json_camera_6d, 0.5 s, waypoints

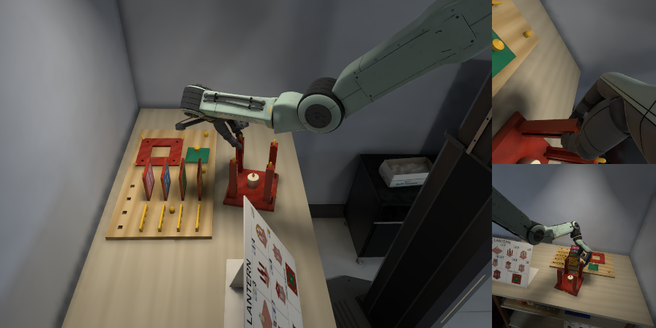R -21 -76 1123, 47 71 52, 18 -65 74, 8, tips 20 35 148, 21 72 150, 8 54 75, -14 51 67. Base. Camera 846, 3 -75 -66
{"arm": {"position": [-0.021, -0.076, 1.123], "rotation": [-0.863, 0.256, 0.437, 0.180, -0.652, 0.737], "gripper": 0.008, "thumb": [0.020, 0.035, 0.148], "index": [0.021, 0.072, 0.150], "middle": [0.008, 0.054, 0.075], "ring": [-0.014, 0.051, 0.067]}, "base": [0.000, 0.000, 0.000]}

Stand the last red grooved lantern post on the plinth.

{"arm": {"position": [-0.022, -0.072, 1.127], "rotation": [-0.863, 0.255, 0.436, 0.179, -0.652, 0.737], "gripper": 0.000, "thumb": [0.021, 0.045, 0.145], "index": [0.023, 0.062, 0.147], "middle": [0.008, 0.054, 0.075], "ring": [-0.014, 0.050, 0.068]}, "base": [0.000, 0.000, 0.000]}
